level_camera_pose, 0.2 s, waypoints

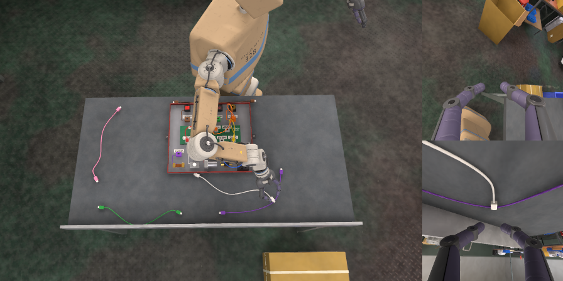R 269 1373 233, 40 75 -53, 80 0 60, 28, tips 0 -23 146, 0 22 147. L 682 1154 988, 51 81 -30, 11 -41 -91, 27, tips 0 22 146, 0 -22 147. Base. Camera 1437, 0 94 34, 100 0 0
R567843308540575447580500560028t500500500i500500500 L670788497551581470511459409027t500500500i500500500 B500500500

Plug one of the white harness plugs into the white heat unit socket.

R567846308538580453578500563028
